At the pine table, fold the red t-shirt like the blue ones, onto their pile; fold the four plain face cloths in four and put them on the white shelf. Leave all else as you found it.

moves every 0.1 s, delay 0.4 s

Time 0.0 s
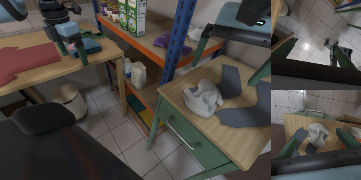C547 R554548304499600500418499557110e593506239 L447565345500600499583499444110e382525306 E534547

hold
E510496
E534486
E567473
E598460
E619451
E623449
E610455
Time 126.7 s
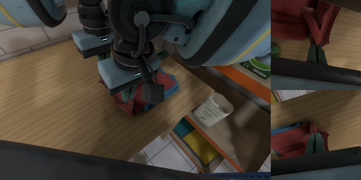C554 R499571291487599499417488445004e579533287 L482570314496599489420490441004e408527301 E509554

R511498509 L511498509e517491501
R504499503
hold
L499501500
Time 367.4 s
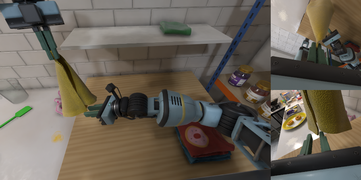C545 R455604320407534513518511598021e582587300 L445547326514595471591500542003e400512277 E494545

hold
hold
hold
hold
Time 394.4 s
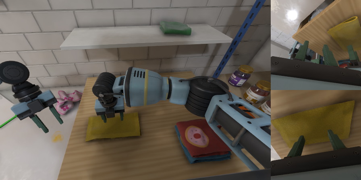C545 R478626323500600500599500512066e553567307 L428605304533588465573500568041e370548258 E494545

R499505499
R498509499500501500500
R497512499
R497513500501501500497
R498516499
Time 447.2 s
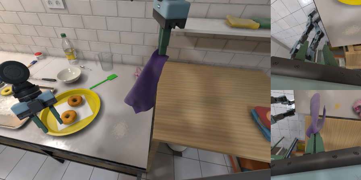C545 R523547333500600500488500599003e586512300 L428606303533588465573500568041e367548256 E494545

B497471473
B497474476
B498478479
B498482482
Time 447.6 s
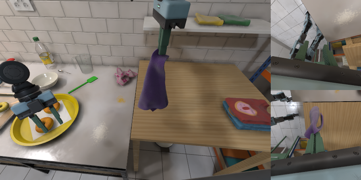C545 R523546333500600500488500599003e586512299 L428605303532588465573500568041e367547256 E494545

B499486486
B499490490
B500494494
B500497497
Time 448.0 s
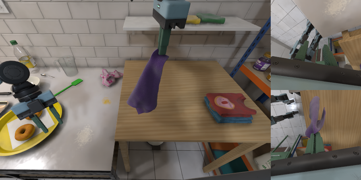C545 R523546333500600500488500599003e587512299 L428605303532588465573500568041e368548257 E494545

B502495498
B504490498
B507483496
B509477494
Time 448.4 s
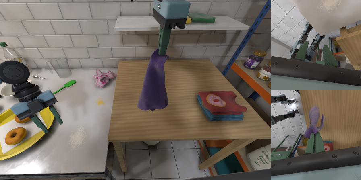C545 R523547333500600500488500599003e589512299 L428605303532588465573500568041e369548258 E494545

B511472493
B513469492
B514467491
B515465491
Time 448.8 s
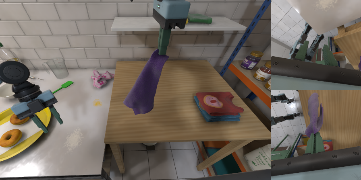C545 R523546333501600500488500599003e588512298 L428606304533588465573500568041e369548257 E494545

B515465491
B514467491
B512470492
B511473493
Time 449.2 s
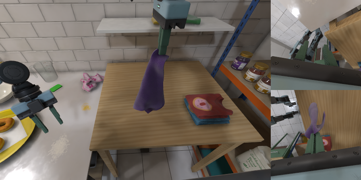C545 R523546333500600500488500599003e587512298 L428606303533588465573500568041e368548256 E494545

B509478494
B507483496
B504490498
B502496499
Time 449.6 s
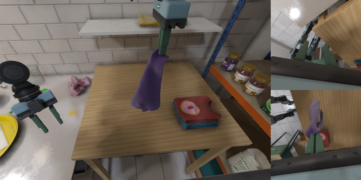C545 R523547333500600500488500599003e587512298 L428605303532588465573500568041e368547256 E494545

hold
hold
hold
hold
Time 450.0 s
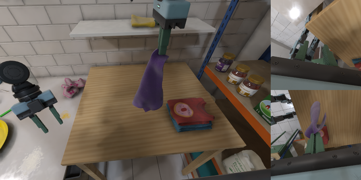C545 R523547333500600500488500599003e588512298 L428605303532588465573501568041e369547257 E494545

hold
hold
hold
hold
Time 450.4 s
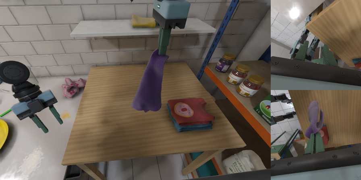C545 R523547333500600500488500599003e589512299 L428605303533588465573500568041e370548258 E494545

hold
hold
hold
hold
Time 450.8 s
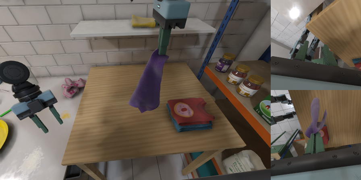C545 R523546333500600500488500599003e589512299 L428605303533588465573500568041e370548258 E494545

hold
hold
hold
hold
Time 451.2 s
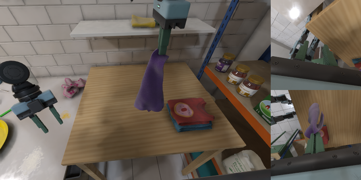C545 R523546333500600500488500599003e589512299 L428605303533588465573500568041e370548258 E494545

hold
hold
hold
hold
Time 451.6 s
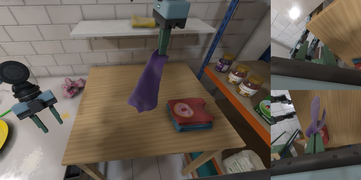C545 R523546333500600500488500599003e589512299 L428605303533588465573500568041e370548258 E494545

hold
hold
hold
hold
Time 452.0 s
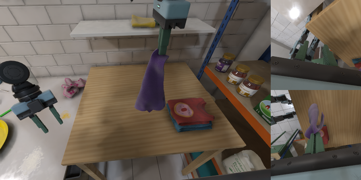C545 R523546333500600500488500599003e589512299 L428605303533588465573500568041e370548258 E494545

hold
hold
hold
hold
